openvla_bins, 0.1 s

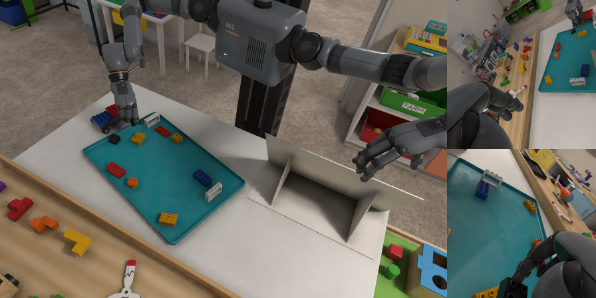R -324 -109 1093, -7 70 71, 35 69 -64, 14, tips 18 25 123, 25 66 124, 6 45 64, -14 43 56. L 334 31 623, -8 68 73, 100 3 8, 96, tips 17 13 122, 29 -106 123, 6 -107 125, -18 -107 121. Base. Camera 1607, 8 -68 -72

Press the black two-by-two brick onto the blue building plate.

111 121 132 129 125 125 0 128 128 128 128 128 128 128 128 128 128 128 128 128 128 128 128 128 128 255 128 128 128 128 128 128 128 128 128 128 128 128 128 128 128
